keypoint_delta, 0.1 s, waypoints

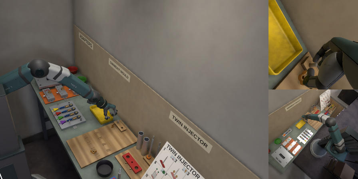R -39 1002 1089, 21 95 -22, 72 1 70, 11, tips 17 28 106, 18 64 107, 6 44 74. Base. Camera 1069, 7 57 82, 99 -12 0

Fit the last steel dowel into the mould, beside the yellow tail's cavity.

R549497501502499503497499495t500501501i500500501m500500500 B499500500
